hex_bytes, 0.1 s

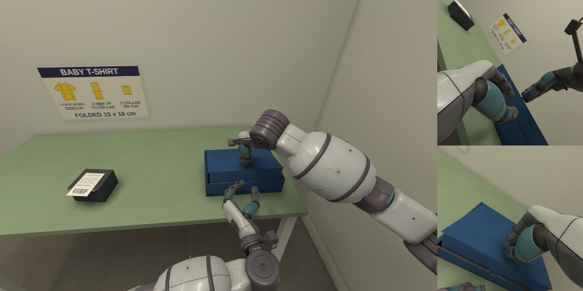R 100 463 563, -1 100 8, -8 -8 99, 0, tips 20 50 152, 30 64 155, 6 63 154. L 99 494 449, 43 0 90, 90 0 -43, 25, tips 21 -36 153, 29 -80 155, 6 -81 154. Base. Head -5 35. Camera 1382, 0 57 82, 100 0 0

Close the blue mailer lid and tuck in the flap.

8007F7819800800800FFF80D8287F47FB7DC7FF8007F4800800800800800800800CA5800800800800800800800800800800800800800800
